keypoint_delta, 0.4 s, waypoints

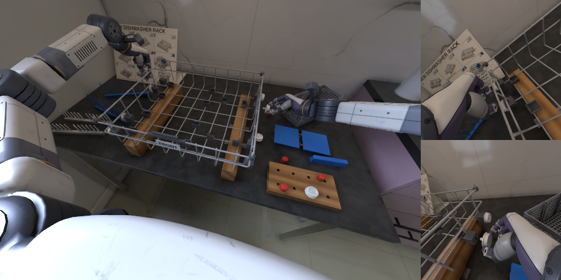R 263 423 510, -74 64 21, 27 0 96, 17, tips 15 24 124, 15 67 125, 7 45 63, -10 42 56, -22 42 51. L -296 341 667, 0 100 0, -27 0 -96, 5, tips 15 -32 124, 16 -61 126, 6 -44 74, -10 -40 66, -22 -39 60. Base. Camera 509, 0 79 62, 100 0 0

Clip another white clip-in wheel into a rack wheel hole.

R496498499506502517498502487t501514496i502485496m500500500r500500500l501499500 L502500499499500496501500504t500500500i500500500m500500499r500500500l500500500 B500500500
